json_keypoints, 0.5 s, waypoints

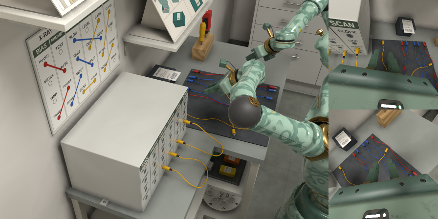R 508 -137 1057, 64 -25 -72, -37 -93 0, 26. L 558 151 1040, 77 3 -64, 3 -100 -1, 26. Base. Camera 80 1189 1891, 42 -64 -65, -83 -55 0
{"right": {"points": [430.7, -106.7, 1143.8, 516.0, -115.7, 1056.8, 499.3, -158.2, 1056.8]}, "left": {"points": [466.5, 147.8, 1117.4, 559.0, 128.0, 1040.1, 557.7, 173.7, 1040.4]}, "base": [0.0, 0.0, 0.000]}

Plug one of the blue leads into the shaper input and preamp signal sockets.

{"right": {"points": [450.1, -89.8, 1130.6, 502.9, -131.9, 1028.9, 464.0, -155.8, 1028.8]}, "left": {"points": [480.5, 151.9, 1105.2, 573.2, 132.6, 1028.0, 571.7, 178.3, 1028.3]}, "base": [0.0, -0.1, 0.000]}
